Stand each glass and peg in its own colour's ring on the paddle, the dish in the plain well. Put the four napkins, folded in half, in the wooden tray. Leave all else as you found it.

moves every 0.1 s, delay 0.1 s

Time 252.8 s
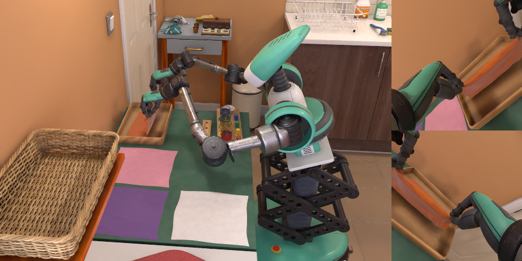C531 R457720696475597502404475489000t515536625i525547625m508549626r490543556l478541551e553715745 L453720647475597502593525471000t514463625i524454624m505452624r489457556l478458551e521716570

R515512499 L515512499
R514511499 L513511499
R512509499 L512510498
R511508498 L511508499e503503493
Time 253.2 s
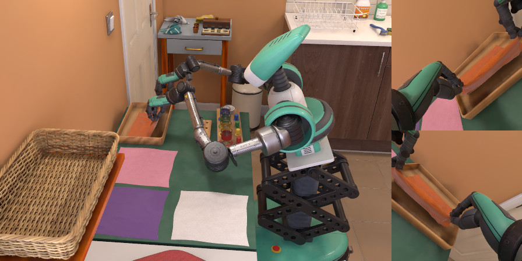C531 R463725696475597502404475489000t515536625i525547625m508549626r490543556l478541551e558717749 L458725646475597502593525471000t514463625i524454624m505452624r489457556l478458551e522720566

R510507499 L510507499e502502494
R508507499 L508506499
R507506500 L507507499
R505504500 L505504500
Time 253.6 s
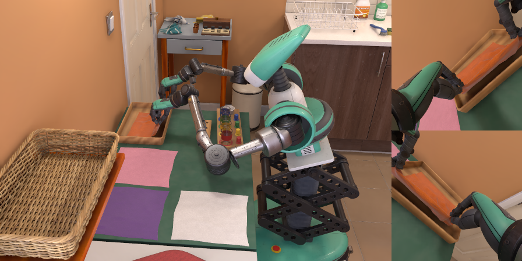C531 R467728695475597502404475489000t515536625i525547625m508549626r490543556l478541551e561718751 L462728646475597502593525471000t514463625i524454624m505452624r489457556l478458551e523722564

R504502500 L504502500
R502501500501500500500
R501500500 L501500500
hold
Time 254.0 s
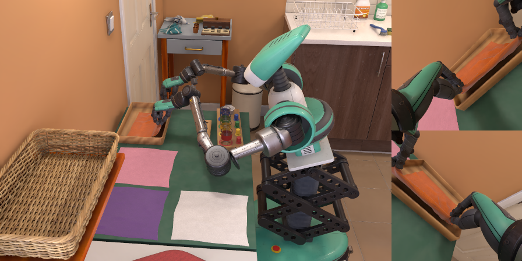C531 R468729695475597502404475489000t515536625i525547625m508549626r490543556l478541551e562719752 L464729646475597502593524471000t514463625i524454624m505452624r489457556l478458551e524723563

hold
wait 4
R499500500 L499500499
R497500500500500501500 L497500499501500501500
R494500500500500502500 L494500500501500502500
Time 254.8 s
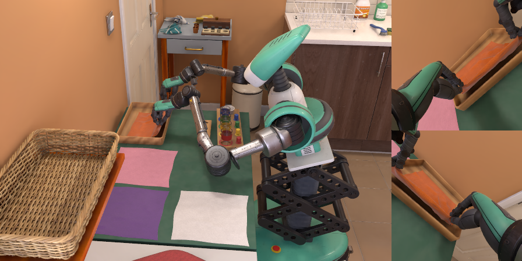C531 R468729695475597502404475489000t515536625i525547625m508549626r490543556l478541551e562719752 L463729646475597502593524471000t514463625i524454624m505452624r489457556l478458551e524723563

R493500500500500503500 L492500500500500503500
R491500500500500503500 L490501500500500503500
R489500500500500504500 L488501500500500504500
R487501500500500504500 L486501499501500504500
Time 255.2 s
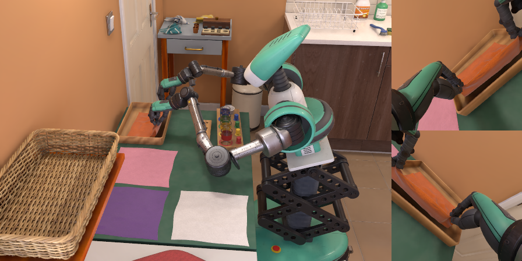C531 R464729695471596502405472489000t515536625i525547625m508549626r490543556l478541551e561719751 L459729646471596503592528471000t514463625i524454624m505452624r489457556l478458551e524723563

R486501501501500505500 L485501500501500505500
R486501500501500505500 L485501500501499505500
R486502500500500505500 L485502500500500505500
R486503501500500505500 L485502500500500505500
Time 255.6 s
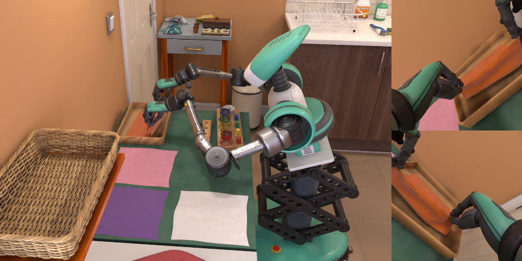C531 R458730695465594503407466488000t515536625i525547625m508549626r490543556l478541551e559721749 L453730646465594504590535472000t514463625i524454624m505452624r489457556l478458551e524724564

R486504502500501505500 L485503500501500505500
R486504501501500505500 L485504500501500505500
R486505501501500505500 L485505500501500505500
R486505501500500505500 L485505500500500505500e500500501
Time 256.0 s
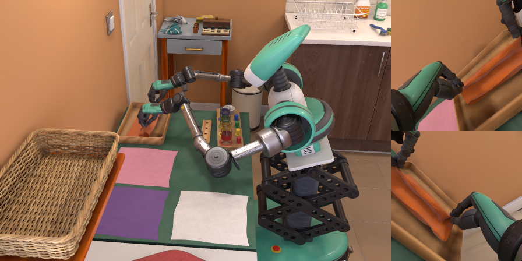C531 R452732696459591504409460488000t515536626i525547625m508549626r490543556l478541551e558723747 L446731646459591504587541472000t514463625i524454624m505452624r489457556l478458551e524725564

R487506502500500505500 L485506501500500505500e500500501
R487506502500500504500 L486506501501500505500
R487507502500500503500 L486507501
R487507502 L486507500500500502500
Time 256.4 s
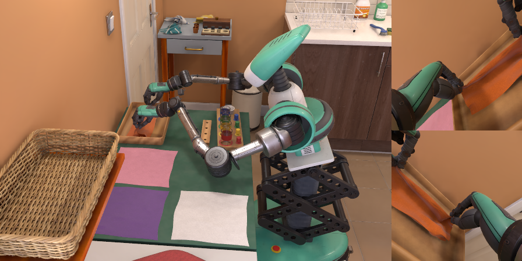C531 R446734696454589504412454488000t515536626i525547625m508549626r490543556l478541551e557725745 L439734646453588505584546472000t514463625i524454624m505452624r489457556l478458551e524725565

R488508501e495500496 L486508500
R490509501 L489509501
R492509502 L491509500
R496508501 L495509500
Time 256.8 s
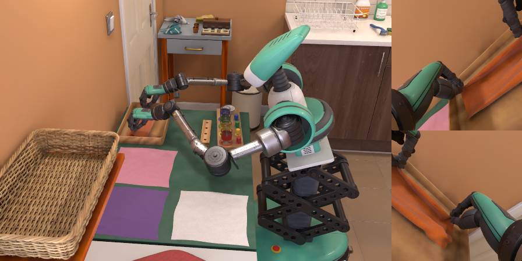C531 R441738697453588504412454488000t515536626i525547625m508549626r490543556l478541551e555725743 L434738647452588505584547472000t514463625i524454624m505452624r489457556l478458551e524726568

R499508500 L498509500
R501507500 L500507500
R500504500 L500504500
R500501501 L501502500
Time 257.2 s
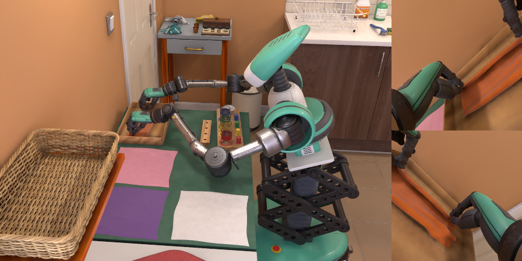C531 R440742697453588504412454488000t515536626i525547625m508549626r490543556l478541551e555727743 L433741647452588505584547472000t514463625i524454624m505452624r489457556l478458551e524728568

hold
hold
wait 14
R501501500 L500501500500500498500
R501503500501501498500 L500503500500500497500
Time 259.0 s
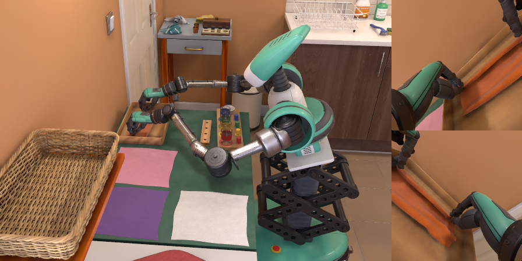C531 R440742697453588504412453488000t515536626i525547625m508549626r490543556l478541551e555727743 L433742647452588505584547472000t514463625i524454624m505452624r489457556l478458551e524728568

R500504500501501497500 L500503500500500497500
R500503500500500497500 L500503500499500497500
hold
R501500500
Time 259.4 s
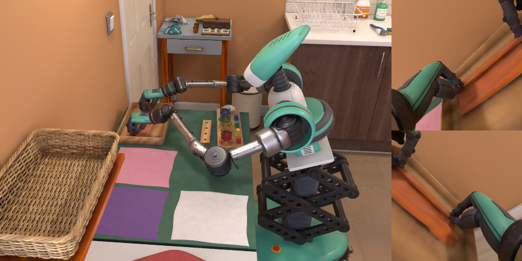C531 R440743697456590504411457489000t515536626i525547625m508549626r490543556l478541551e554727742 L433743647457590504586543472000t514463625i524454624m505452624r489457556l478458551e524728569

L500500499
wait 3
Ri496493497 Lt503480493m500506497
Rt501515495i498499499m498497497r500499502l500499501 Lt502487495i498501499m501500498r500501502l500501501
Rt501502498i500509501m499507499r500499504l501498506 Lt501499498i500491501m501490500r500501504l501502505
Rt501494499i501516502m499515500r500498508l501498505 Lt501507499i500484501m501484501r501502508l500501505
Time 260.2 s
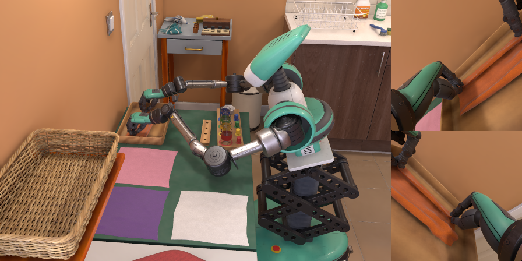C531 R440743697456590504411457489000t514536625i524548625m508550626r490542557l478541552e554727742 L433743647457590504586543472000t514463625i524453625m506451624r490458557l478459552e524727570

Rt501492499i500512499m499515500 Lt501509500i501484501m500485502l501501504
Ri499512499m499510500r500500504l500500502 Li500488500m500491501r500500504
Ri499505499m499503499r500500502l500500502 Lt500503501i500495500m500498500r500500502l500500502
Rr500500502 Lr500500502l500500502
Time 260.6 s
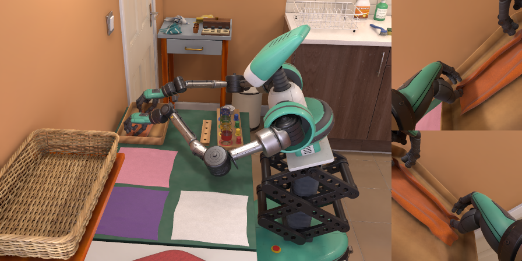C531 R440743697456590504411457489020t515530624i524563625m506565625r490541564l479539557e554727742 L433743647457590504586543472020t515471624i524436626m506435625r490459564l479461557e524727569

Rm500499500l500500502 Li500501500
Li500501500l501500501
Rr500500501 Ll501500501
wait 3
R500499500 L500499500
R500496500 L500496500
R501492500 L501492500
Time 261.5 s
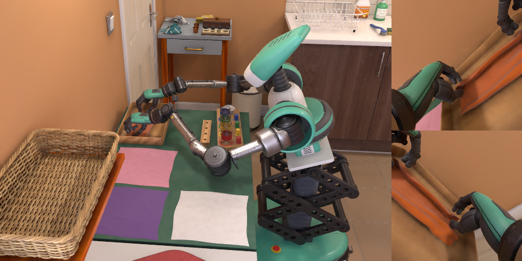C531 R440743697456590504411457489021t515529624i524565625m506564625r490540566l478539559e554727742 L433743647457590504586543472020t515471625i524436626m506436625r490459566l479461559e524727570

R501486500500500499500 L502486500500500499500
R502482500500500497500 L502482499500499497500
R502479499499500493500 L503478499500500494500e494483503
R504477499499500490500 L505477498499500490500
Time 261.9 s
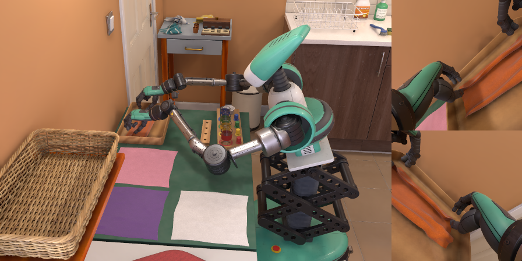C531 R440738697458591505410458489021t515529624i524565625m506564625r490540566l478539559e553725742 L433738647458591504587541472020t515471625i524436626m506436625r490459566l479461559e523725570

R505476499499500489500 L507477497499500488500
R507477499499500488500 L509477498499500488500
R507477499499500488500 L509477498499500489500
R508477498499500488500 L510478497499500488500
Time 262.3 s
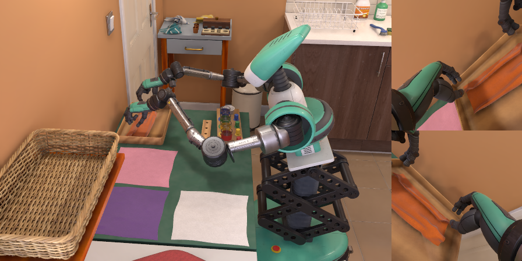C531 R443730697472596503404473489021t515529624i524565625m506564625r490540566l478539559e548718740 L437729646473596503592527472020t515471625i524436626m506436625r490459566l479461559e521717572

R508478498498500488500 L510478497499500488500
R508478498498499489500 L509479497499500489500
R507480499499499490500 L509480498499500490500
R507482499500500491500 L508483498499500491500
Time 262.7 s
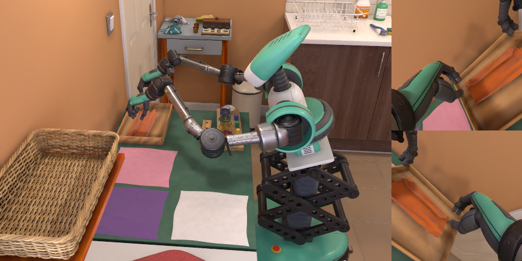C531 R447721696489599501401489489021t515529624i524565625m506564625r490540566l478539559e543711736 L441721644489599502595511472020t515471625i524436626m506436625r490459566l479461559e519710576

R505487499500500493500e493485493 L506487498499501493500
R503491499499500495500e496488496 L504491498499500495500
R502495500 L503496499
R501498500500500499500 L501497501500500499500
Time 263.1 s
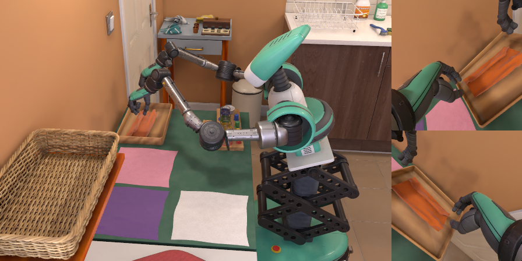C531 R449715695499600500401499489021t515529624i524565625m506564625r490540566l478539559e541705733 L444715643499600500596501471020t515471625i524436626m506436625r490459566l479461559e518705579

hold
L500499500
hold
hold
Rt500499500i500501500m500502500 L501500500
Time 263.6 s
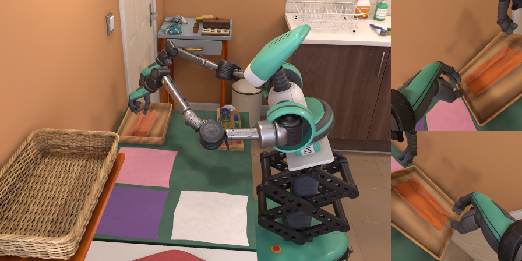C531 R449715695500600500401500489021t515529624i524565625m506564625r490540566l478539559e541705733 L444715644500600500596500471020t515471625i524436626m506436625r490459566l479461559e518705580

R502502500t500498500 L502503500t500502500i500498500m500498500
R503506500 L503506500
R504512500 L504511501
R505516500 L505515501
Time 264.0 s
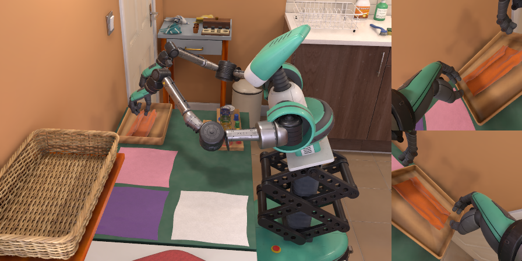C531 R450716696500600500401500489024t515527624i524566625m506566625r490540566l478539559e541705733 L445716644500600500596500471023t515472625i524434626m506434625r490459566l479461559e518706579

R506519500 L506519501
R507521500 L507520502
R508522500 L507521502e502512492
R507522501 L507521502e503511491
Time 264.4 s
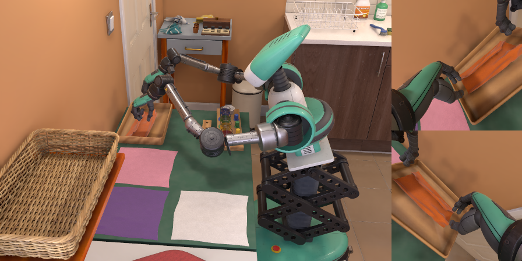C531 R452725695500600500401500489024t515527624i524566625m506566625r490540566l478539559e544710736 L448725645500600500596500471024t515473625i524434626m506434625r490459566l479461559e519711577

R505523500 L506521501
R504523500500501500500 L505522502
R503523500 L503523501
R502523500 L502522500
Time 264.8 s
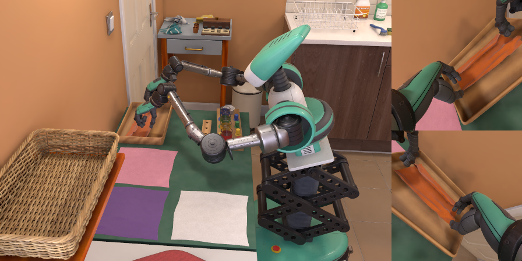C531 R455735696500600500401500490024t515527624i524566625m506566625r490540566l478539559e547715739 L450734645500600500596500471024t515473625i524434626m506434625r490459566l479461559e520716574

R501521500 L501520500
R500518501 L501518501
R500514501 L500513501
R500509500 L500509500
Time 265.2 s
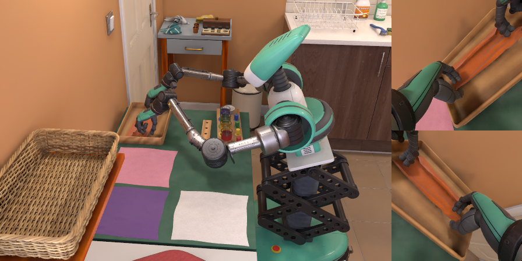C531 R455743696500600500401500490024t515527624i524566625m506566625r490540566l478539559e549719740 L450742645500600500596500471024t515473625i524434626m506434625r490459566l479461559e521720573

R500505499 L500504500
hold
L500500500
hold
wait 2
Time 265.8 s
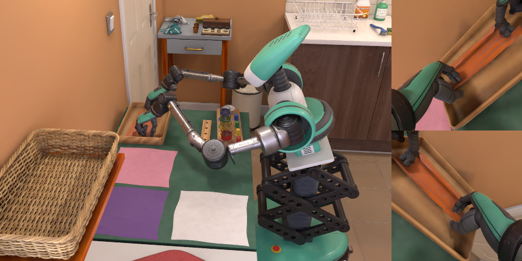C531 R455745696500600500401500490024t515527624i524566625m506566625r490540566l478539559e549721740 L450744645500600500596500471024t515473625i524434626m506434625r490459566l479461559e522722573

hold
hold
R501498500
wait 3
Rt500502500i500499500m500498500 Lt500495500i500504500m500503500
Rt500504500i500497500m500495500 Lt500493500i500506500m500505500
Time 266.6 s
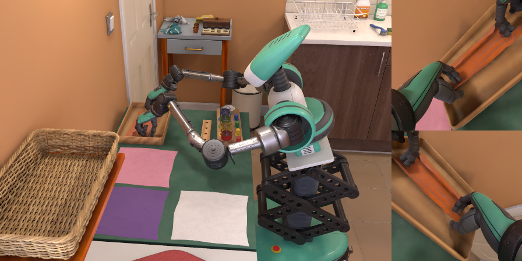C531 R455745696500600500401500490024t515527624i524566625m506566625r490540566l478539559e549720740 L450744645500600500596500471023t515473625i524434626m506434625r490459566l479461559e522722573

Rt500504500 Li500506500
Rt500504500i500497500m500495500 Lt500494500i500506500m500505500
Rt500503500i500497500m500495500 Lt500494500i500506500m500505500
Rt500503500i500497500m500495500 Lt500494500i500506500m500505500
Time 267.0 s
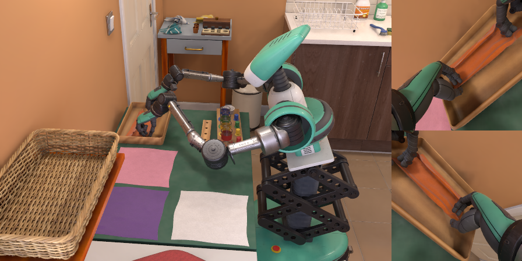C531 R455745696500600500401500490015t515532624i524562625m506560625r490540566l478539559e549720740 L450744645500600500596500471009t515465625i524442626m506440625r490459566l479461559e522722573

Rt500503500i500497500m500495500 Lt500494500i500507500m500505500
Rt499503500i500496500m500495500 Lt500493500i500507500m500505500
Rt499504500m500495500 Lt500493499i499507498m500505500
Rt500504500i500496500m500495500 Lt500494499m500505500
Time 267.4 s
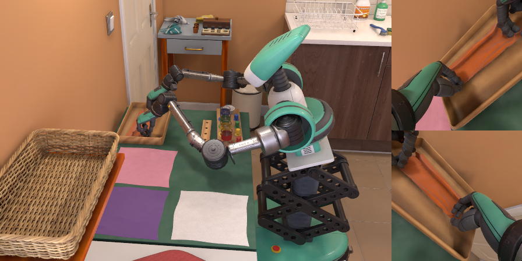C531 R455745696500600500401500490006t515535624i524558625m506554625r490540566l478539559e549720740 L450744645500600500596500471000t515458625i524449626m506446625r490459566l479461559e522722573

Rt500504500i500496500m500495500 Lm500506500
Rt500504500i500496500m500495500 Lm500506499
Rt500504500i500496500 Lt501494498m500503498
Rt500504500i500496500 Lt501487496i498506498m499506496r500500498l500500498
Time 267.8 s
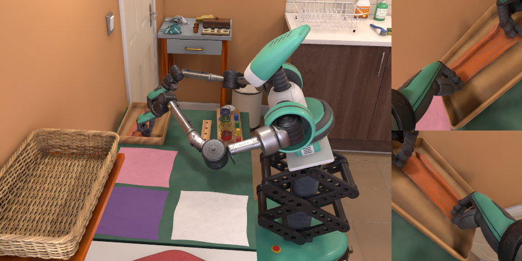C531 R455745696500600500401500490000t515539624i524554625m506549626r490540566l478539559e549720740 L450744645500600500596500471000t515458626i524450625m507450627r490459566l479461559e522722573

Rt500506500i500496500m500497499 Lt501484495i498507498m499507496r500500497
Rt500507500i500495500 Ll500500497
Rt500507499i500495499 Lr500500497
Rt500506498i499498499m499495498 Li497507497r500500497l501499498
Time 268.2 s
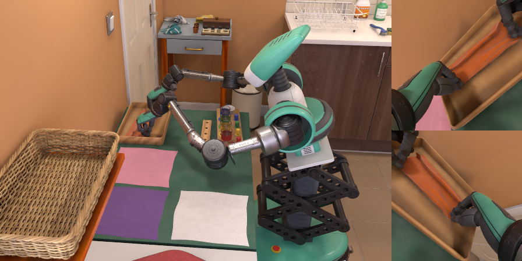C531 R455745696500600500401500490000t516541626i524550626m507549627r490540566l478539559e549720740 L450744645500600500596500471000t514456625i524452625m506449626r490460563l479460556e522722573

Rt500512496i498495498m499493496r500500498l501500499 Lm499508496l501499498
Rt501517495i498494498m499492496r500500497l501500497 Lr500500497l500499498
Rm499493496 Lt502485495l500500498
Ri498495498r500500497l501500497 Lr499499497l500500498
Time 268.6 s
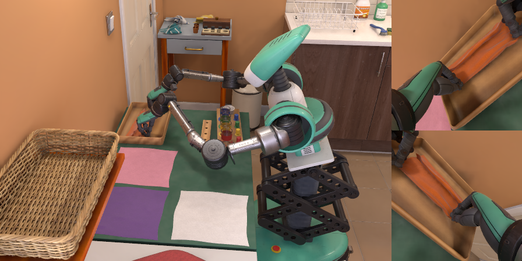C531 R455745696500600500401500490000t515542626i524547625m507547626r490540564l479539557e549720740 L450744645500600500596500471000t514457625i523453625m506450626r491460560l479459554e522722573

Rr500500497 Ll500500498
Rl501501498 Lr500499498l500499498
Rr500500497l500500498 Lr500499498
Rl500500498 Lr500499499l500499499
Rr500501497l500500498 Lr499499499
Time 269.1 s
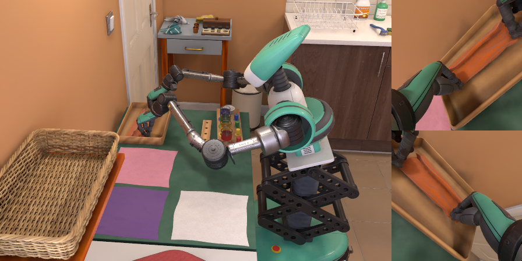C531 R455745696500600500401500490000t516543626i524549625m506547626r490540560l479540554e549720740 L450744645500600500596500471000t514457625i523453625m506450626r490458556l478459551e522722573

Rr500501497l500501498 Lr500499499
hold
Rr500501498l500501499 Lr500499500
Rl500501499
Rr499501499
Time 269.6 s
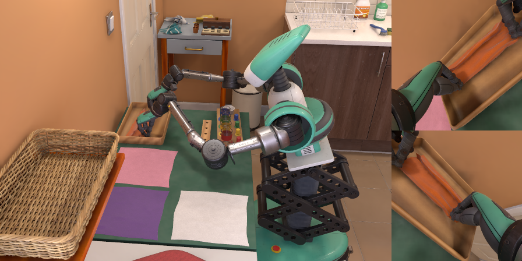C531 R455745696500600500401500490000t516543626i524549625m506547626r490542556l478541551e549720740 L450744645500600500596500471000t514457625i523453625m506450626r490457556l478458551e522722573

Rr499502499
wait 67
R500500500 L501500500
R500501500 L501501500
R500503500 L500503500500500501500
R500504501 L500504500
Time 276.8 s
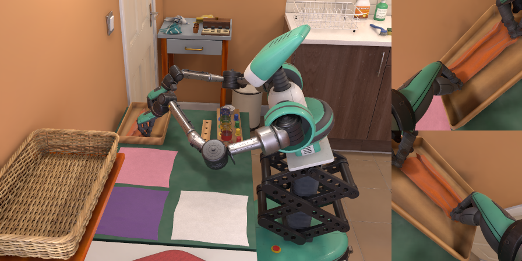C531 R455745696500600500401500490000t516543626i524549625m506547626r490543556l478542551e549720740 L450744645500600500596500471000t514457625i523453625m506450626r490457556l478458551e522722573

R500503501 L500503500
R500503500 L500502500
L500503500
R500502501500499500500
R500502501
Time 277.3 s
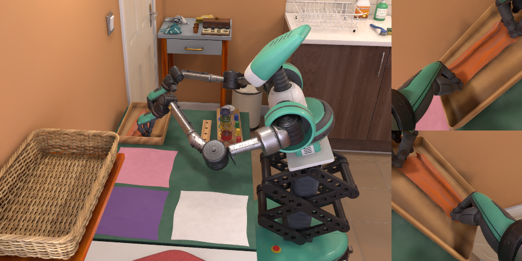C531 R455746696500600500401500490000t515544625i524549625m506546625r490543556l478542551e549721740 L450745646499600500596501471000t514457625i523453625m506450626r490457556l478458551e522723572

R500502500500500500500
R500502500
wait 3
R501502500 L501502500
R502502500 L502501499
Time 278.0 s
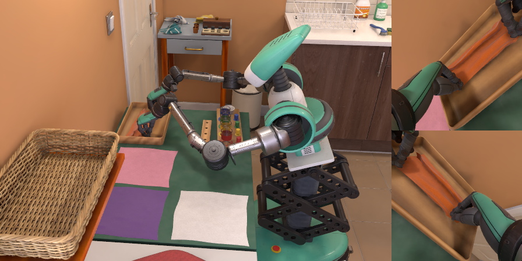C531 R455746696499600500401499489000t516544625i524549625m506546625r490543556l478542551e550721740 L450745646499600500596501471000t514456625i523453625m506450625r490457556l478458551e522723572

R503502500 L503501499
R505502500 L504502499
R506502500 L506502499
R507502500t500513495 L507501499500500499500
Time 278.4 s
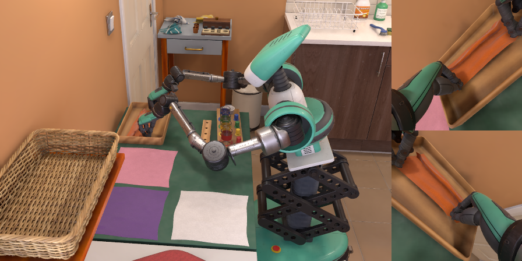C531 R456746696499600500401499489000t516544625i524549625m506546625r490543556l478542551e550721741 L451745645499600500596501471000t514456625i523453625m506450625r490457556l478458551e522723572

R507502500 L506501498
R507502500 L506502499
R507503500 L506502499
R507502499 L507501499
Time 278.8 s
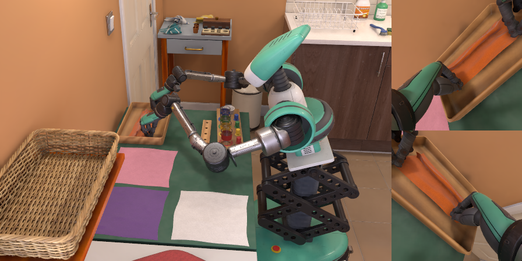C531 R458746696499600500401499489000t516545625i525550626m506546625r490543556l478542551e552722742 L454745645500600500596500471000t514456625i523453625m506451625r490457556l478458551e523724570

R506502500 L507501499499501499500
R506502500 L506502499
R505502500 L504502499
R504503500 L503502499
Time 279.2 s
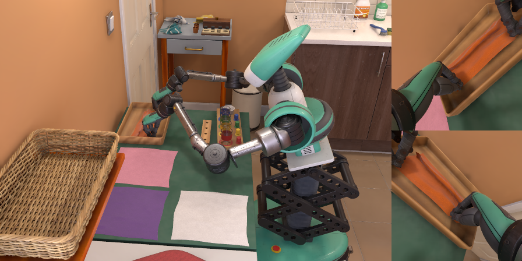C531 R461746695499600500401499489000t516545625i525550626m506546625r490543556l478542551e553722743 L456745645500600500596500470000t514456625i523453625m506451625r490457556l478458551e523724569

L502501499
hold
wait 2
R501501500 L500500500m500506497
R501498500500500499500t500505498i499498499m500502499r500499502l500500501 L500497500t502492497i500499500m500500499r500501502l500501501
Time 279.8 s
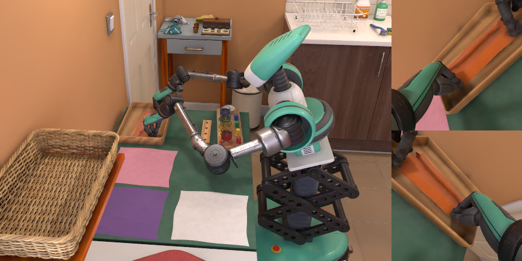C531 R462746695499600500401499489000t516545625i525550626m506546625r490543556l478542551e554722744 L457745644500600500595500470000t514456625i523453625m506451625r490457556l478458551e523725569

R501495500t499491500i501509501m501514501r500499503l501499503 L499493500t501508500i501488502m500488500r500503504l500501503
R500491499t499479499i501518500m501527503r500498508l501498507 L499490500t501517499i501480501m500483500r500502505l501503506
R500488499i499519500m501521502r500499505l500498505 L499488500500499500500i501480501m500481500r500501508l501501505
R499487499t499484500m500513500l500499503 L498487500t500515499i500485498
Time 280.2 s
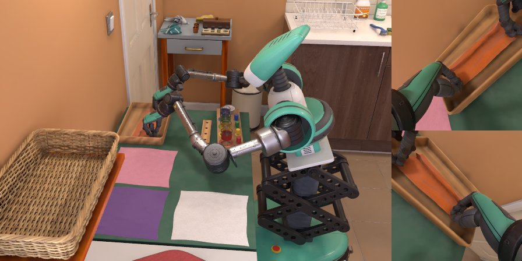C531 R462744695500600500401500489005t516538625i525557626m507559626r490542560l479540554e553721744 L457743645500600500596499470005t515462625i524444627m506441625r490459560l478460554e523724569

R496487500t500493500r500500502l500500502 L495487501r500500504l500500502
R494488500 L492489502t500505500l500500502
R492490501500501499500r500500502 L490492502
R490493500l501500501 L488494501
